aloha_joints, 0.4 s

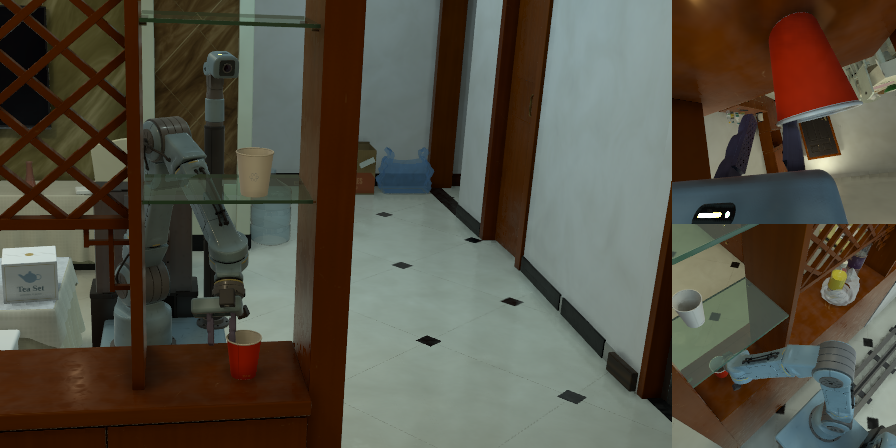R joints -30 12 1 123 -75 26 94, 514 189 1073, 66 -3 -75, 14 99 9, 32. Torso joints 518. Base. Camera 2190 67 1839, -94 19 -29, 18 98 5
[-0.526, 0.213, 0.010, 2.140, -1.313, 0.460, 1.644, 0.44, 0.518, 0.000, 0.000, 0.000]

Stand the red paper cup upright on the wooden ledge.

[-0.523, 0.211, 0.010, 2.142, -1.313, 0.452, 1.640, 0.00, 0.518, 0.000, 0.000, 0.000]
